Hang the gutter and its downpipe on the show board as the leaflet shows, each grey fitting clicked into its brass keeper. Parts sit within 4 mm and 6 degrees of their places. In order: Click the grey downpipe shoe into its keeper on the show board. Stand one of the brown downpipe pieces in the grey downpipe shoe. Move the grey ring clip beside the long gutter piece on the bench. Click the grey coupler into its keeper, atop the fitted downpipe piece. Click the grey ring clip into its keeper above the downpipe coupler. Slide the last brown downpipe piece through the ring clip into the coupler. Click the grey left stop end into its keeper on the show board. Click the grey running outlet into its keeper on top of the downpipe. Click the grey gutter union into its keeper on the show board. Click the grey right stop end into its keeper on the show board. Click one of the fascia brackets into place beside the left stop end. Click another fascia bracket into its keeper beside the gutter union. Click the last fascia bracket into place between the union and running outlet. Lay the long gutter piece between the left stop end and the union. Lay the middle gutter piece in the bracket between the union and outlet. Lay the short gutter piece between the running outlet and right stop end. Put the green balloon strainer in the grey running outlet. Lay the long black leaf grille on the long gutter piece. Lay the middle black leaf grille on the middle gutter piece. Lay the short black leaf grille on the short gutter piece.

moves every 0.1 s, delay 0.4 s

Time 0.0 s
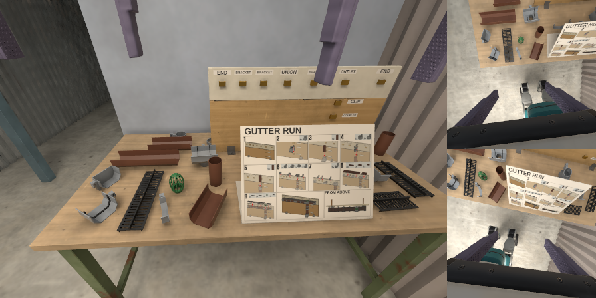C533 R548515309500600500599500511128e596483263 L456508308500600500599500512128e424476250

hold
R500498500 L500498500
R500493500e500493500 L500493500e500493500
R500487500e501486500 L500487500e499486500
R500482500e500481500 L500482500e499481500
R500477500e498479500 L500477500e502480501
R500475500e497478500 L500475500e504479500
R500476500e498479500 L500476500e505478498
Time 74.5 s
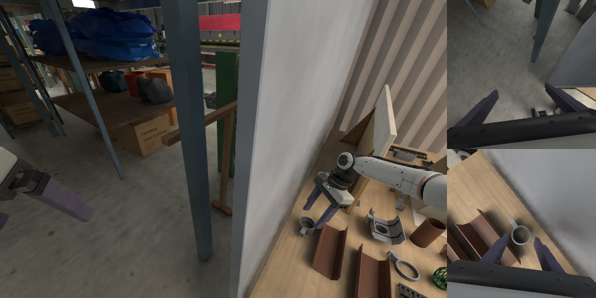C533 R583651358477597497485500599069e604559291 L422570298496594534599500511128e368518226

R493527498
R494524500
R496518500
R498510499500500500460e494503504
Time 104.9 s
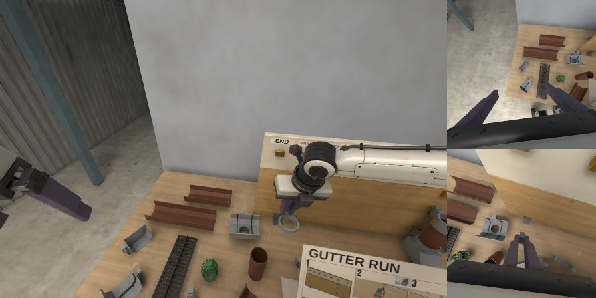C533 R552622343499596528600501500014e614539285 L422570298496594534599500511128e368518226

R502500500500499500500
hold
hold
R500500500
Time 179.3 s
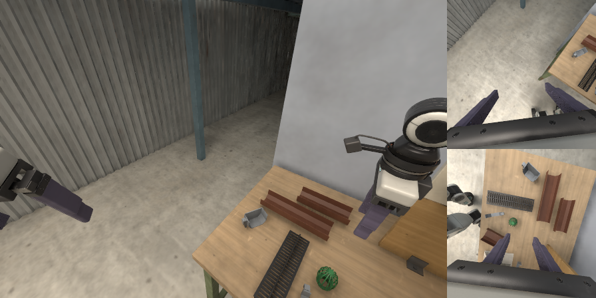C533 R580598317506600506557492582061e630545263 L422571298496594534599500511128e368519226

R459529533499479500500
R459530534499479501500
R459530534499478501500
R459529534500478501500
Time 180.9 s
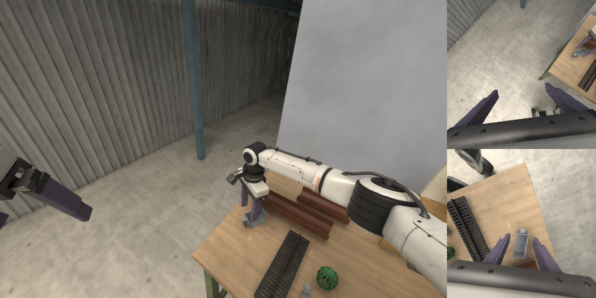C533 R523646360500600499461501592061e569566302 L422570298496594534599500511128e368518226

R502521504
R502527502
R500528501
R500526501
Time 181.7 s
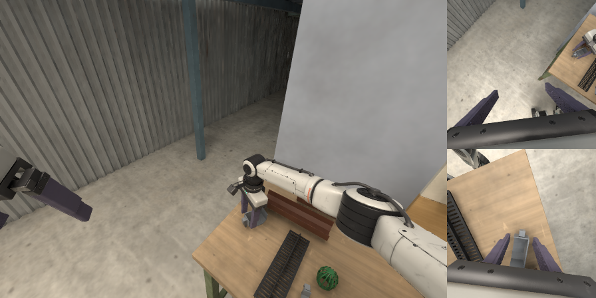C533 R524659361500600500461500592061e564571300 L422570298496594534599500511128e368519226

R500502500500500500460
hold
R500500500500500500460
R500500501500500500460
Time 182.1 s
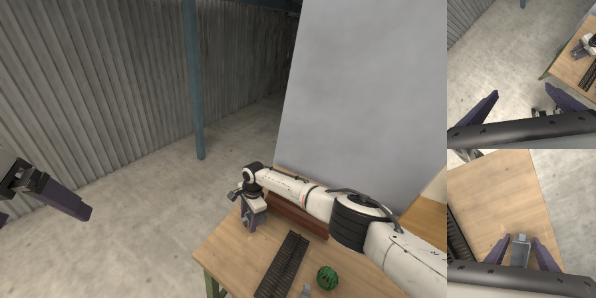C533 R524664361500600501461499592061e561574299 L422570298496594534599500511128e368519226

hold
R500500500
hold
hold
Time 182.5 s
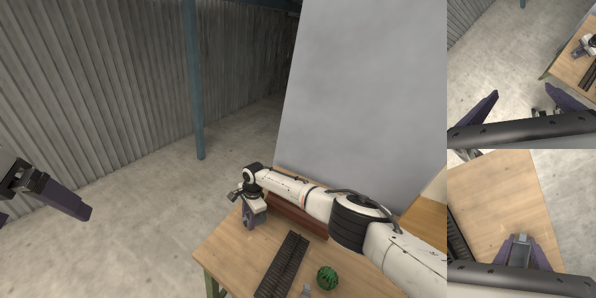C533 R524665361500600501461499592040e561574299 L422570298496594534599500511128e368519226

R501487499500501500500
R504473497500504500500
R513466491500512500500e538485502
R522466483499521500500
R530463477499529500500
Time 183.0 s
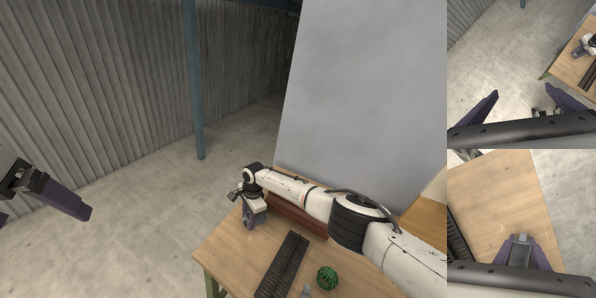C533 R524664361500600500461500592039e560574299 L422570298496594534599500511128e368518226

R534461473499533500500
R536460472499535500500
R536460472499535501500
R536460473499535501500
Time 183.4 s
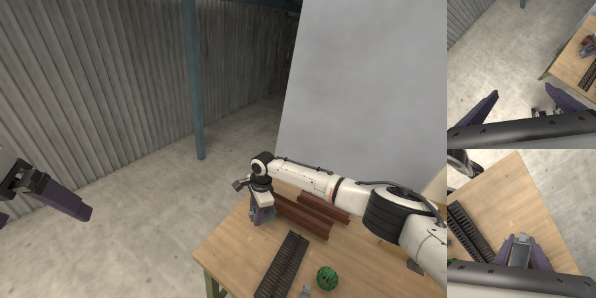C533 R531650356500600501484499599039e576569299 L422571298496594534599500511128e368519226

R537460472498535500500e539481478
R537459472498535500500
R536460472499535500500
R536460473499535500500
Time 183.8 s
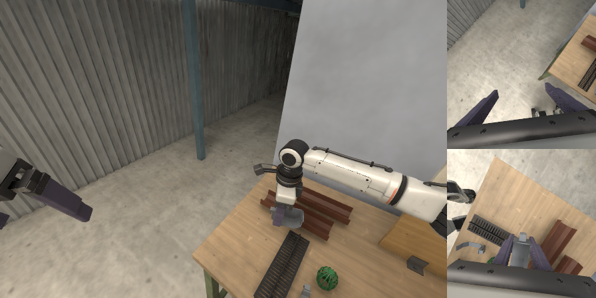C533 R547632344500600502535498593039e599564292 L422571298496594534599500511128e368519226

R536460473498535500500
R535461473499535500500
R533463475499533500500
R530467478499529500500
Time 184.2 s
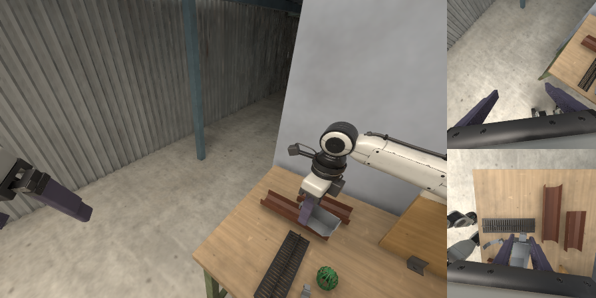C533 R563615332500600502578499563039e616556281 L422571298496594534599500511128e368519226

R526471481499525500500
R520477484499520500500
R515482488499515500500
R510489493499510500500
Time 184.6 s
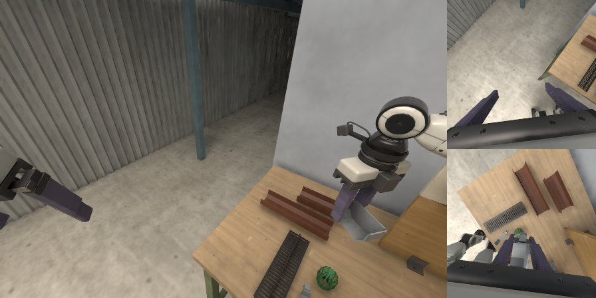C533 R578598321500600501599499517039e627549268 L422571298496594534599500511128e368519226

R506493496500506500500
hold
R501499499
hold
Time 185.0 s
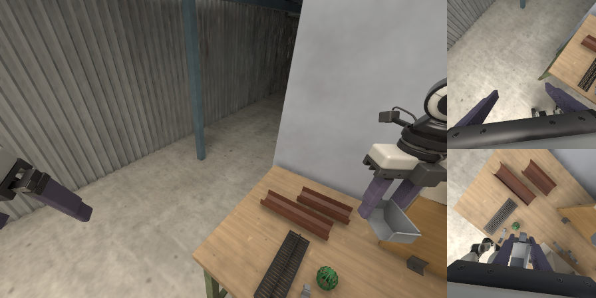C533 R586589314501600500599499489039e632545260 L422571298496594534599500511128e368519226

hold
hold
B500500503
B498500512
B496500524
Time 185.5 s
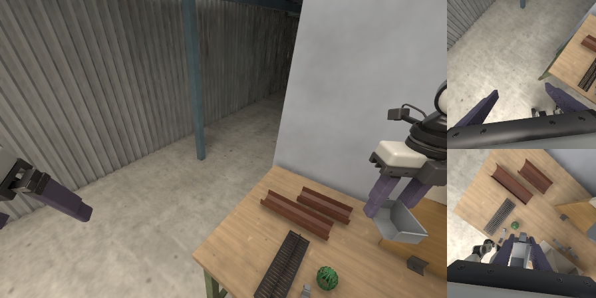C533 R587587314501600501599499486039e632544259 L422571298496594534599500511128e368519226

R499499500 L499500499 B494500536
B493500547
R499499501 L499500499 B491499557
B490499564
B489499570
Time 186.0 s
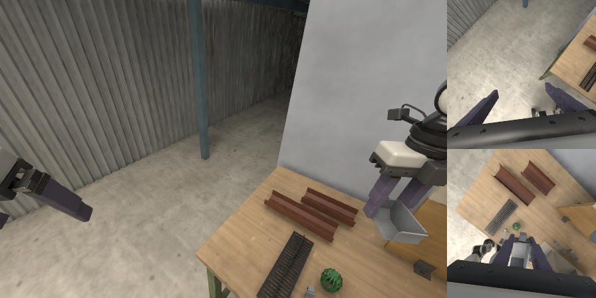C533 R587588314501600500599500486039e632544258 L422571298496594534599500511128e368519226

B489499574
B488499575
R500500500 B488500574
B489500571
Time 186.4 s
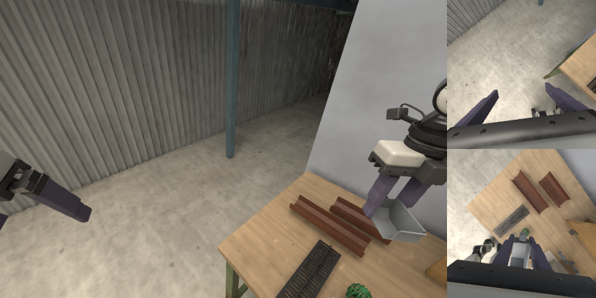C533 R587587314501600500599499486039e632544259 L421571298496594534599500511128e368519226

B490499566
B491499560
B492500551
B494500540
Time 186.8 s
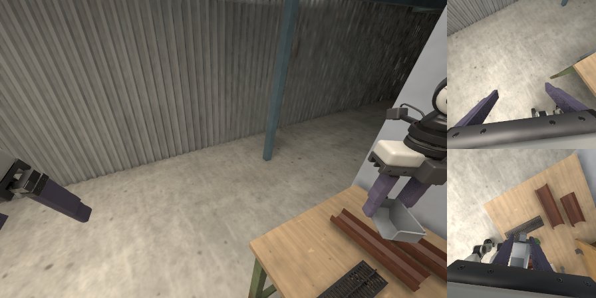C533 R587587314501600500599499486039e632545259 L421571298496594534599500511128e368519226

B496500528
R501500500 L501500501 B497500516
R502500499 B498500505
L501500501 B494500500
